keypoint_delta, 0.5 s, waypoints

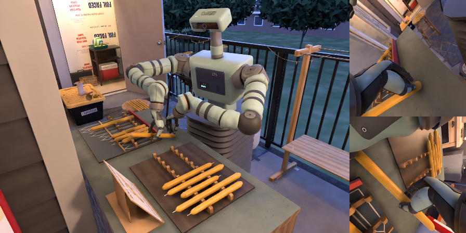R -129 527 901, -57 82 2, 52 38 -76, 15, tips 12 26 104, 17 53 105, 4 53 105. L -34 571 1005, -3 100 -9, 74 -4 -67, 6, tips 13 -30 104, 17 -49 105, 4 -49 105. Base. Camera 1468, -2 44 90, 100 4 0

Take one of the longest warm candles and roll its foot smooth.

R487491519532522447521503469t503520492i501488496m499495498 L479511511531490473536498463t500500500i500500500m499500500 B500500499
